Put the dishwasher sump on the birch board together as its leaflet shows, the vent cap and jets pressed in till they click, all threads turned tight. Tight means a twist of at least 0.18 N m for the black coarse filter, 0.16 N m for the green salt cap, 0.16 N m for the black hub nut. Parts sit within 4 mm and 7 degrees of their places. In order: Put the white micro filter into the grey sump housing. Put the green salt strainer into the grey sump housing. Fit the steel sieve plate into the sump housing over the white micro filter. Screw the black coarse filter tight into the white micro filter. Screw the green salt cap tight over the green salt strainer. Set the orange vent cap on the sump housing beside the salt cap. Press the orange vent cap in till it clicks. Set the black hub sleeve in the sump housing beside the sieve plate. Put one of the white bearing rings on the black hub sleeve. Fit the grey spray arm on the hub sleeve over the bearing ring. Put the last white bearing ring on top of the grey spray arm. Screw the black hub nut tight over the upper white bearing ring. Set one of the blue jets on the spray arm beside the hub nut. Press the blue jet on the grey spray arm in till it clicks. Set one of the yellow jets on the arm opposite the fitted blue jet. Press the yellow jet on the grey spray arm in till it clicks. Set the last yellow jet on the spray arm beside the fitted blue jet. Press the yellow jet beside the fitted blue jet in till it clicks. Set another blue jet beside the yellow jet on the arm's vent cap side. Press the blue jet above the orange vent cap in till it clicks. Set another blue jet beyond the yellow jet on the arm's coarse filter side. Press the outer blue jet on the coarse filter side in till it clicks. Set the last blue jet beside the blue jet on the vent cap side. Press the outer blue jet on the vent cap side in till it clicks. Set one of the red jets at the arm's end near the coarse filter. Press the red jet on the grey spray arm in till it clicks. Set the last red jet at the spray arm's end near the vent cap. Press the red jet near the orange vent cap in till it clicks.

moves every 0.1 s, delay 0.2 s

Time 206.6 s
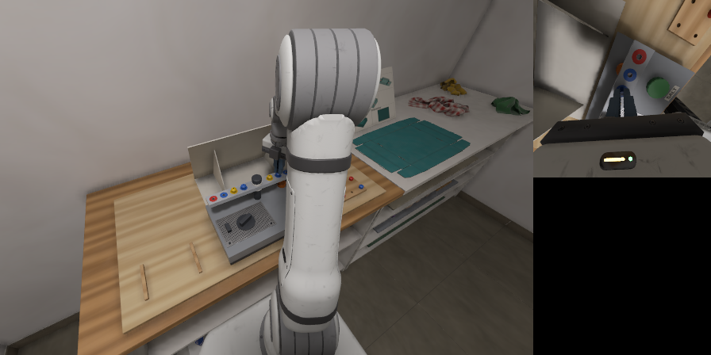C544 R510627391500600500586500448005e514522310

R500492500
hold
R500498500
hold
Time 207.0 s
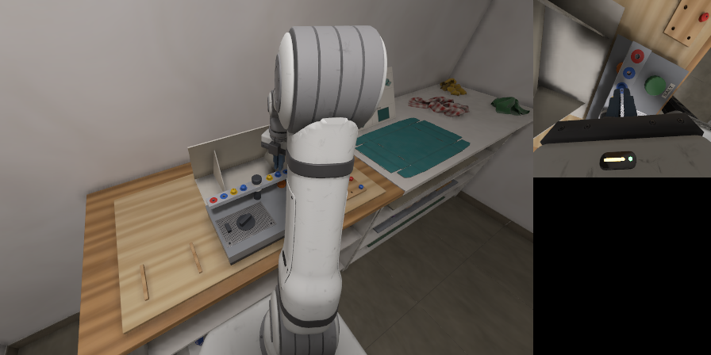C544 R510623391500600501586500448005e514521308

hold
hold
R511496506500500500529
R524493512
R537496516
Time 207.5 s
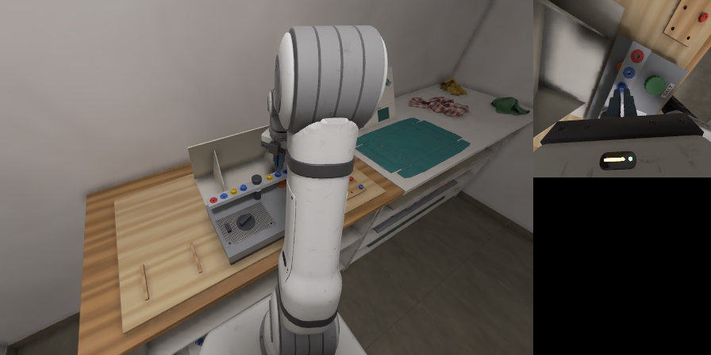C544 R511623391500600501586500448005e515521309

R545502517
R548512514
R548520511
R547524510
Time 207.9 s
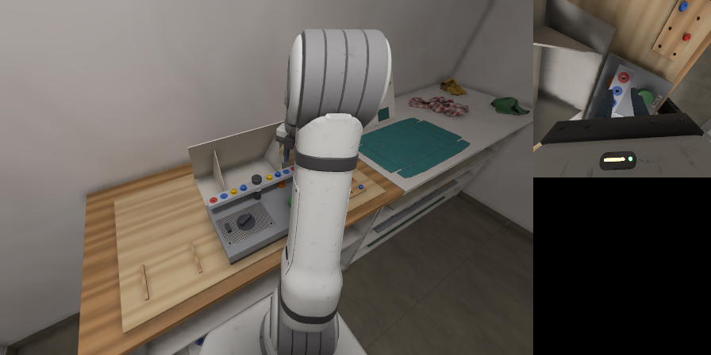C544 R525621397500600501586500448034e519523313

R547526509
R547526508
R547525508
R546525508
